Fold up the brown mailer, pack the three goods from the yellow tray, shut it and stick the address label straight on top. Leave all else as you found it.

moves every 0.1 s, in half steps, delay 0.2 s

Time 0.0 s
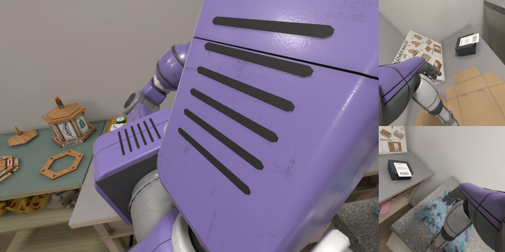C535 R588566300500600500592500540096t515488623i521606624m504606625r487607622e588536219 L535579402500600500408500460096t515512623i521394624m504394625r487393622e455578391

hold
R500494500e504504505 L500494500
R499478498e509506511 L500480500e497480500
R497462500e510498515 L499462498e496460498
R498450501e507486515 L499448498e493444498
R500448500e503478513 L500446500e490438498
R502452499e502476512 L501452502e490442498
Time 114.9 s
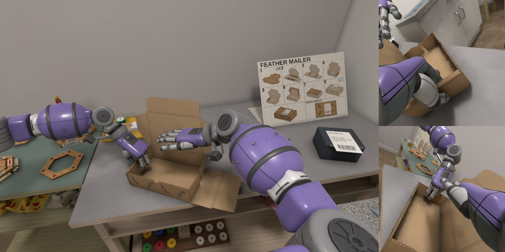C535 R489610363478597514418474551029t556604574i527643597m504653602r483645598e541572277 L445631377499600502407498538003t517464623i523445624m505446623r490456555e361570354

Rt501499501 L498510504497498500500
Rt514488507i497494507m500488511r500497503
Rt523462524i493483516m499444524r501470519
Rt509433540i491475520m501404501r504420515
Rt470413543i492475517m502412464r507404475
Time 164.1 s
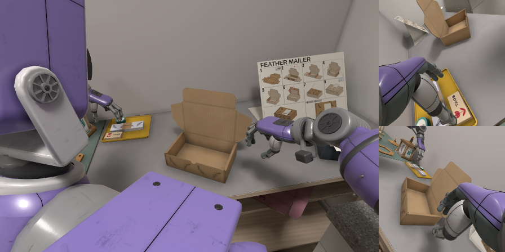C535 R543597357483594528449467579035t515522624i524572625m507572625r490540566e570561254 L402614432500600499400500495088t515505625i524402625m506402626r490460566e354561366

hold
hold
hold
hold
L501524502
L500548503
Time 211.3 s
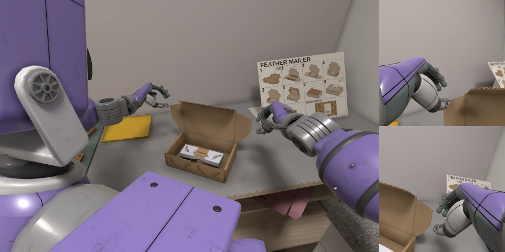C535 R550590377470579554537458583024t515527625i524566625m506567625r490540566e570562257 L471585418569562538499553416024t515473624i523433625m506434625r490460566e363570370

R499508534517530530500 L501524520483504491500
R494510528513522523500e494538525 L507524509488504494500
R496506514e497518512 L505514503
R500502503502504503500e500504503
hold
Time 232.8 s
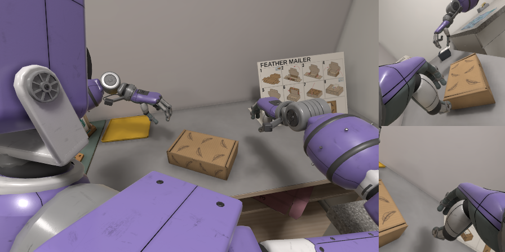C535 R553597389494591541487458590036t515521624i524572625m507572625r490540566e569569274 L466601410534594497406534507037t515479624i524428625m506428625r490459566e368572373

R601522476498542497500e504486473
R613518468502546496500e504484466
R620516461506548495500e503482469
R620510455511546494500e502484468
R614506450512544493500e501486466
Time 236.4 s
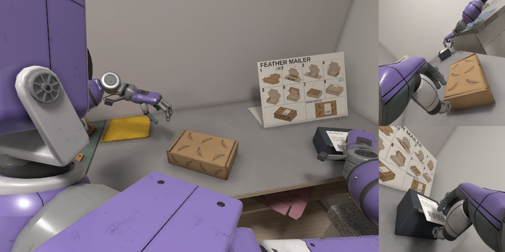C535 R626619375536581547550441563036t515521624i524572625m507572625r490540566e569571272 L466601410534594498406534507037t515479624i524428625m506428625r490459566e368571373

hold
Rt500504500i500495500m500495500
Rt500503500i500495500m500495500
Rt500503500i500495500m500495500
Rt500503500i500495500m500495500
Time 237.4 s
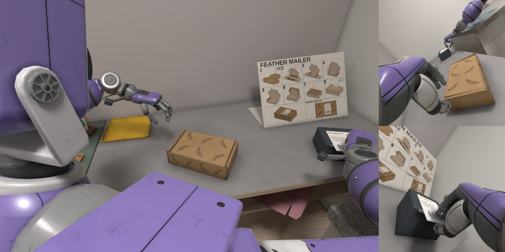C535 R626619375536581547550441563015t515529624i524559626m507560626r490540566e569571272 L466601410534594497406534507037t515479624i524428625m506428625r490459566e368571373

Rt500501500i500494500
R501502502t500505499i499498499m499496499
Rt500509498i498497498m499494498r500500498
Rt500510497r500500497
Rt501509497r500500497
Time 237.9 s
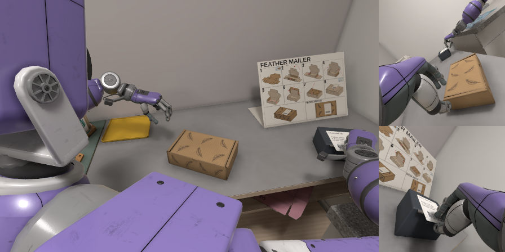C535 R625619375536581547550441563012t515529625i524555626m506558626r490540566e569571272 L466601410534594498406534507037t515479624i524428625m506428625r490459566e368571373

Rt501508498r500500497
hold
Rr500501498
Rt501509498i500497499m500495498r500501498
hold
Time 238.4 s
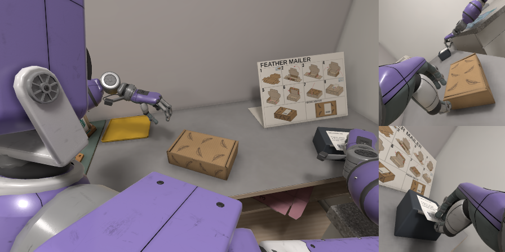C535 R625618375536580547550441563009t515531624i523554625m506558626r490540561e569571272 L466601410534594498406534507037t515479624i524428625m506428625r490459566e368571373

Rt501511497i499496498m500494497r500501497
hold
hold
R500500500m500493497r500501498
R498490497
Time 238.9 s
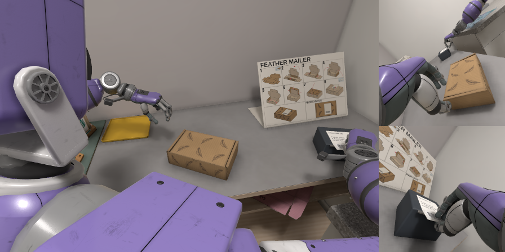C535 R625618375537580547550441563008t515533624i523553625m506558625r490542558e569571272 L466601410534594498406534507037t515479624i524428625m506428625r490459566e368571373

R495482494e505476491
R494478492t501505499i500496499m499492497
R490462485
R484444477i499496499
R482432474t500504499i499496499m500498500
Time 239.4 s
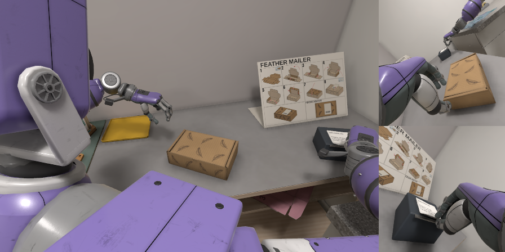C535 R625615374536581547550441563000t516539622i523551624m506553624r490543556e570568270 L466601410534594497406534507037t515479624i524428625m506428625r490459566e368571373

R479432473
R479430473t500505499i499496499
R479430473t500506498i499496499m499497499
R484444480
R491472489t500507498i500495498
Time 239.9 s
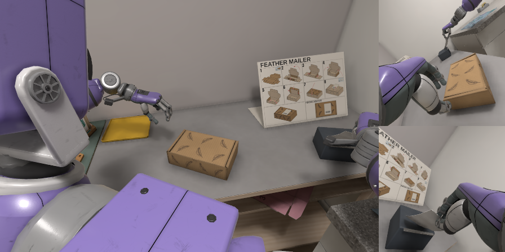C535 R619597368536581547550441563000t516539623i523550624m506552624r490543556e571559259 L466601410534594497406534507037t515479624i524428625m506428625r490459566e368571373

hold
hold
hold
R498500501
R492504509499498498500
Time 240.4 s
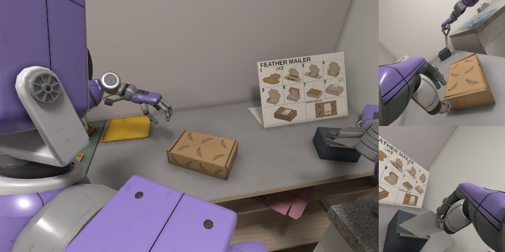C535 R618592365536581546550441563000t515538623i524549624m506551624r490543556e570557255 L466601410534594497406534507037t515479624i524428625m506428625r490459566e368571373

R479510525499498496500
R458516544501496494500
R430524566501492492500
R398530587500490487500
R365532600502490483500
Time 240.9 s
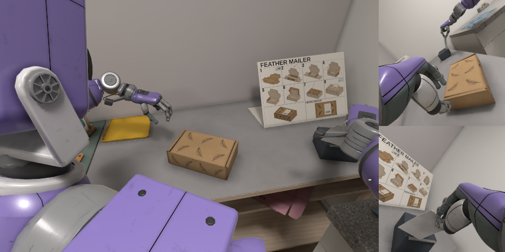C535 R612594372537580547547440565000t515538623i524549624m506551624r490543556e571558259 L466601410534594498406534507037t515479624i524428625m506428625r490459566e368571373

R338528604503490482500
R319518594505492481500
R306504578505494481500e467558609
R306494555505498481500e456562605
R311486533503500482500e445562601
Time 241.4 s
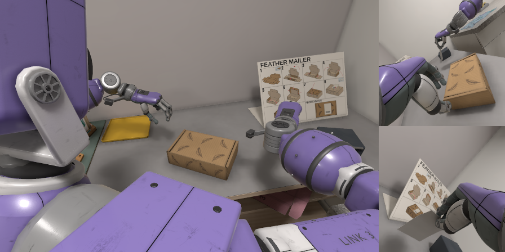C535 R573600396545572553532432566000t515538623i524549624m506551624r490543556e568568280 L466601410534594498406534507037t515479624i524428625m506428625r490459566e368571373

R319478511503504482500e437558597
R333472493503506482500e428556589
R352470478502508483500e424552578
R377470468502510486500e426544564
R395474461500510487500e428536555
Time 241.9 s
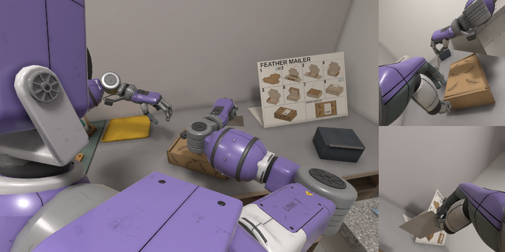C535 R527594400557562554521426563000t515538623i524549624m506551624r490543556e553583306 L466601410534594497406534507037t515479624i524428625m506428625r490459566e368571373

R415476461501508489500e437528543
R434484463500508490500e449520533
R456490471501506492500e462514523
R473492483501504494500
R489496493t499508497m501498499
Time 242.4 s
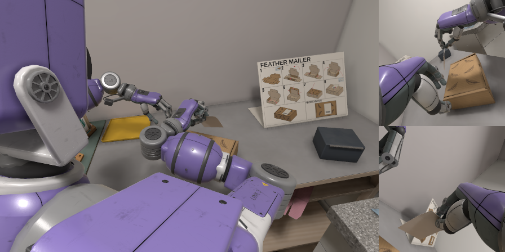C535 R504588390566556550518423561000t515538623i524549624m506551624r490543556e537592319 L466601410534594497406534507037t515479624i524428625m506428625r490459566e368571373

R499498498500502500500
hold
hold
R502520506506504511500e488526489 L517504499499504506500
R504540512511506520500e477552478 L534508498502508512500
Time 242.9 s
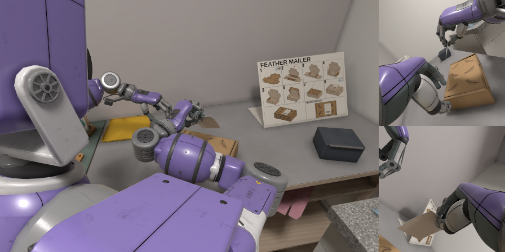C535 R502587389568555549518423561000t515539623i524549624m507552624r490543556e533593321 L466601410534594497406534507037t515479624i524428625m506428625r490459566e368571373

R507552515512508524500e471564470 L547510498503508513500
R506550511512508521500e469558471 L544510498504508515500
R499546498511508517500e469554468 L542510497503508513500
R492546486510506510500e468552467 L542510497503508513500
R487544474514508504500e467552462 L544510498503508513500
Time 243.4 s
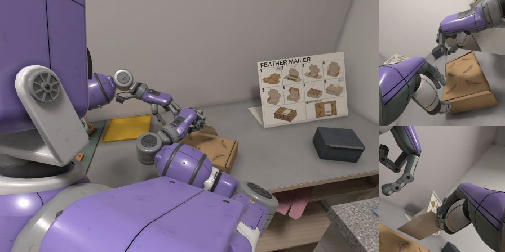C535 R503598391562561550535422552000t515539623i524549624m507552624r490543556e528604315 L474603410524597497404525513037t515479624i524428625m506428625r490459566e377570378

R486542470517508502500e466550458 L544508498503508513500
R486544470523508500500e468548454 L542512497503508513500
R489546473526506500500e468544451 L542510497503508513500
R490548478522506502500e467540452 L542512497503508513500
R493546482516504507500e465534456 L542508497503508513500
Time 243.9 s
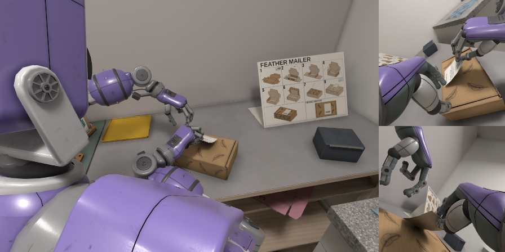C535 R500609385563555555541417538000t515539623i524549624m507552624r490543556e520617305 L485606409513599497403513521037t515479624i524428625m506428625r490459566e391568382

R495530491508502507500e478522472 L526506497502506509500
Re491508489
hold
R499500498t501508498i498496499 L498500501
hold
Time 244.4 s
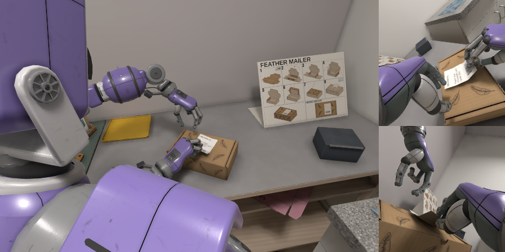C535 R499616382562552558545415528000t515539623i524549624m507552624r490543556e513624296 L491608409505600498404505526037t515479624i524428625m506428625r490459566e402567384

R500502500498498494500
R501502502494494487500t501509497i499494498m499496500
R503502500493490482500
R503500500493490485500
R500500500495494491500
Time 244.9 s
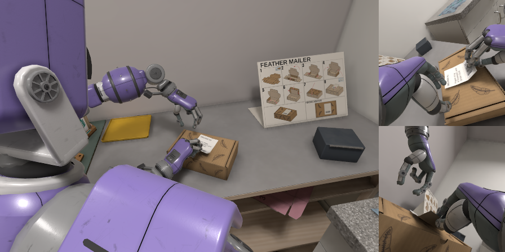C535 R499617382564550559539413532000t515539624i523549625m506552625r490543556e515624296 L491608409505600498404505526037t515479624i524428625m506428625r490459566e402567384

hold
hold
hold
L542506482
L581516463
L592538455
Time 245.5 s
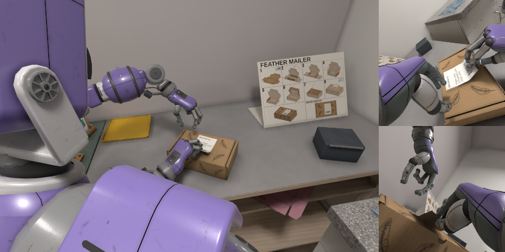C535 R499617382564548560533412535000t515538624i524548625m506551626r490543556e517623295 L491608409505600498404505526037t515479624i524428625m506428625r490459566e402567384

R503500500 L568556463
L535550480
L512530493
L500520500
Rm500496498 L497518500
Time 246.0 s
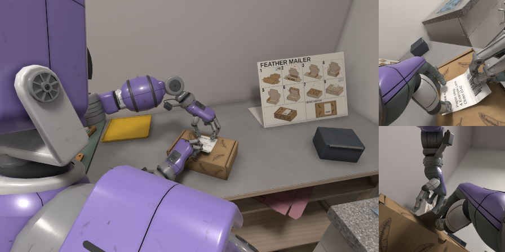C535 R499617382564548560533412535000t515538624i524548625m506551626r490543556e518623295 L508617401505600498404505526037t515479624i524428625m506428625r490459566e415572383

L498512501
hold
Lt500500501
hold
Rt500507497i498496498m499497498
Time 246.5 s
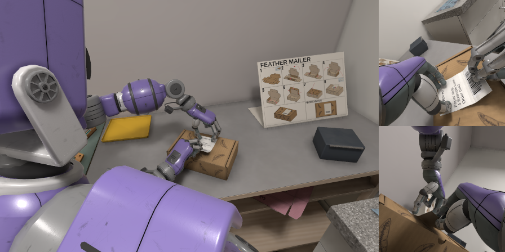C535 R499616382564548560533412535000t515538624i524548625m507551626r490543556e518623295 L508619401505600499404505526036t515479624i524428625m506428625r490459566e416573382

Rt500503499i499499499m500499499
Rt500499500i500501500m500501500
Rt500499500i501501500m500502500
Rt500498500i501502500m500502500
Rt500497500i500503500m500503500
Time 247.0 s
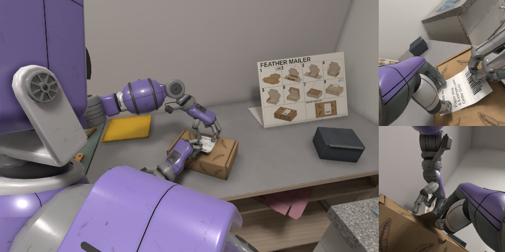C535 R499616382564548560533412535000t515538624i523549625m507552625r490543556e518623295 L508619401505600499403505526036t515479624i524428625m506428625r490459566e416573382

Rt500494500i500508500m500507500r500499502
Rt500486500i501515500m500513500r500499505
Rt500479500i500517501m500517500r500499505
Rt501478500i500516501m500514500r500499506
Rt500481499r500499505 Lt499500500
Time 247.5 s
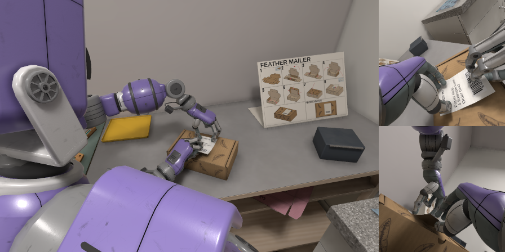C535 R499616382564548560533412535014t515530624i524558625m506560625r490542558e518623295 L508619401505600499403505526036t515479624i524428625m506428625r490459566e416573382

R497506500499500498500t500482499r500499504
Rt500481499
Rt500480500
hold
Rt500479500
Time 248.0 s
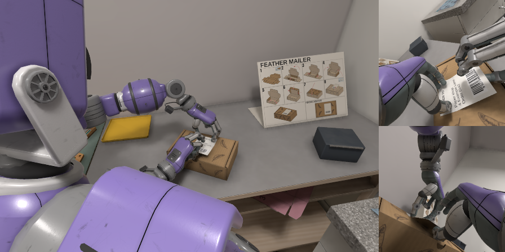C535 R500615382565547560532412534037t515521623i524574626m506574625r490540566e518623296 L508619401505600499403505526037t515479624i524428625m506428625r490459566e416573382

Rt501479499
Rt501478499
hold
Rt502478499
Rt502478499
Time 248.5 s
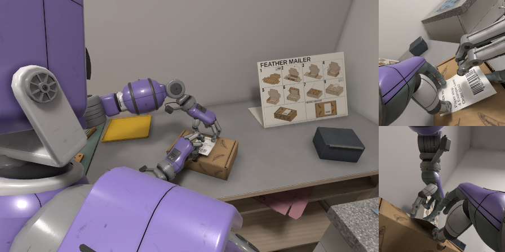C535 R499614382565547560532412534040t514519624i524574626m506574625r490540566e518623296 L508619401505600499403505526036t515479624i524428625m506428625r490459566e416573382

hold
Rt503478498
Rt503479498
Rt503481498
Rt504483498
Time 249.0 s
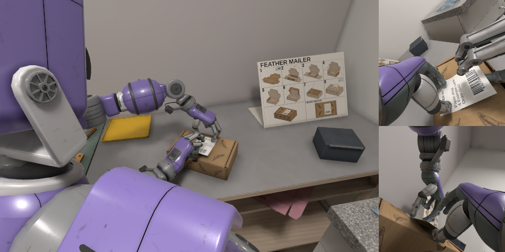C535 R499614382565547560533412534041t514518624i524574626m506574625r490540566e518623296 L508619401505600499403505526036t515479624i524428625m506428625r490459566e416573382

R496518498t504485498
Rt504486498
Rt504484499
hold
Rt504482500
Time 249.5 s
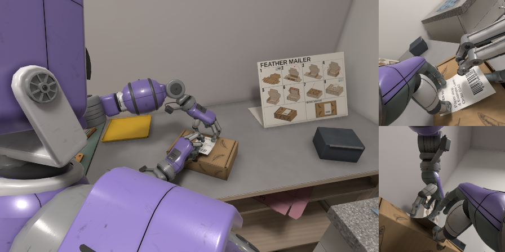C535 R499614382565547560532412535036t516522622i524574626m506574625r490540566e518623296 L508619401505600499403505526037t515479624i524428625m506428625r490459566e416573382

Lt499499501
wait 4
Rt504482500 L498514501
Lt499500499
hold
hold
hold
Lt500499500
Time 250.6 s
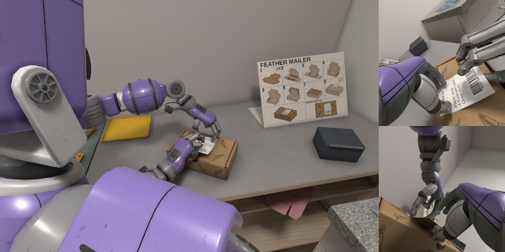C535 R499615382565547560532412535035t516523621i524574626m506574625r490540566e518623296 L508619401505600499403505526037t515479624i524428625m506428625r490459566e416573382

hold
hold
hold
Rt503482500 Lt500499501
hold
hold
hold
hold
Rt502482500
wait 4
R497512500
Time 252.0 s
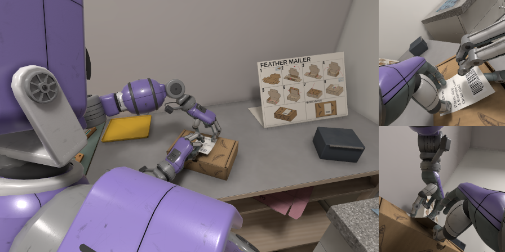C535 R499615382565547560532412535035t516524621i524574626m506574625r490540566e518623296 L508619401505600499403505526036t515479625i524428625m506428625r490459566e416573382

R497508500
R497506500t502482500 Lt500500499
R496504501
R496502501
R496500498
hold
R500506500 Lt500500501
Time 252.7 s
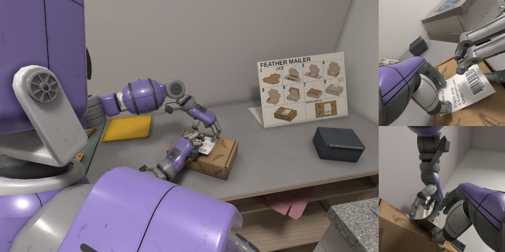C535 R499614382565547560532412535041t516518621i524574626m506574625r490540566e518623296 L508619401505600499403505526036t515479624i524428625m506428625r490459566e416573382

hold
Rt500494500
Rt500495500
Rt500496500
Rt500497500 Lt500500501
hold
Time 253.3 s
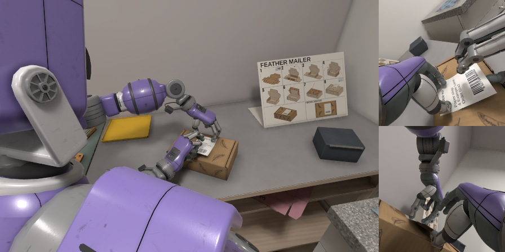C535 R499613382565547560532412535046t517512621i524574626m506574625r490540566e518623296 L508619401505600499403505526036t515479624i524428625m506428625r490459566e416573382

R498502497t500498501
R494498489t499499501
R491496479t499501500
R488498472t499504502e502504490
R487500467t499506502e496508483
R484498467t499506502e485516471
